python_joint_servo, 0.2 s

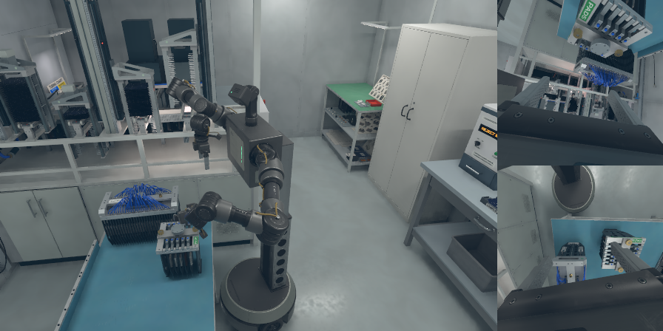R joints 129 0 -84 120 -72 36 -143, 317 15 497, 0 0 -100, 0 100 0, 110. L joints 66 69 -49 108 -69 40 51, 461 300 426, 2 -83 -56, 100 1 1, 110. Torso joints 941. Base. Camera 593 1317 1252, -32 -80 -51, -93 37 -1
right.servo_j([2.254, -0.001, -1.474, 2.087, -1.262, 0.626, -2.489])
right.gripper.move(0.110)
left.servo_j([1.160, 1.209, -0.860, 1.885, -1.207, 0.692, 0.896])
left.gripper.move(0.110)
torso.move(0.941)
base.move(0.000, 0.000, 0.000)

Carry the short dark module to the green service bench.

right.servo_j([2.251, -0.001, -1.474, 2.090, -1.261, 0.623, -2.486])
left.servo_j([1.334, 1.067, -1.053, 1.871, -1.226, 0.659, 0.648])
torso.move(0.943)
